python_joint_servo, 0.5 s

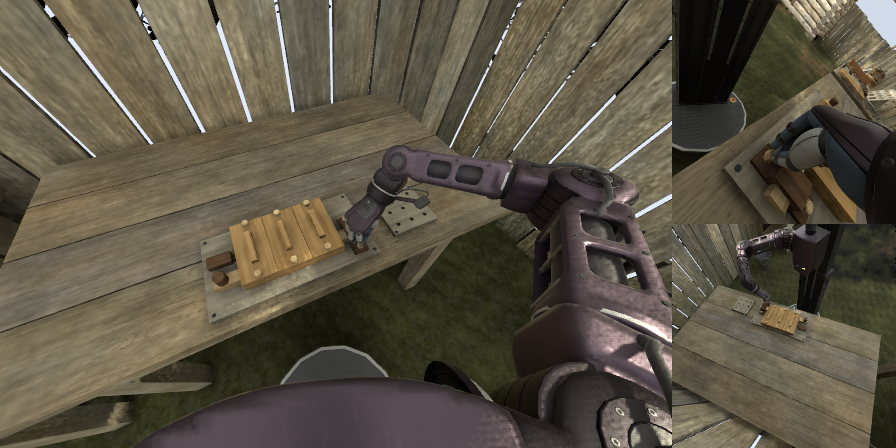R joints 81 45 -95 101 117 -69 -78, 405 -90 67, 1 -1 -100, -57 82 -1, 0, tips 13 32 105, 21 44 106, 5 45 106, -8 34 55, -18 33 50. Torso joints 646. Base. Camera 123 -7 536, 58 -4 -82, -7 -100 0
arm.servo_j([1.407, 0.783, -1.654, 1.759, 2.048, -1.203, -1.360])
arm.gripper.move(0.000)
arm.move_thumb(0.013, 0.032, 0.105)
arm.move_index(0.021, 0.044, 0.106)
arm.move_middle(0.005, 0.045, 0.106)
arm.move_ring(-0.008, 0.034, 0.055)
arm.move_little(-0.018, 0.033, 0.050)
torso.move(0.646)
base.move(0.000, 0.000, 0.000)

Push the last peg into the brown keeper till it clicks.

arm.servo_j([1.363, 0.771, -1.663, 1.732, 2.022, -1.179, -1.388])
arm.move_thumb(0.013, 0.045, 0.101)
arm.move_index(0.019, 0.036, 0.103)
arm.move_middle(0.005, 0.036, 0.103)
arm.move_ring(-0.008, 0.034, 0.053)
arm.move_little(-0.018, 0.033, 0.049)
base.move(0.000, 0.000, 0.001)
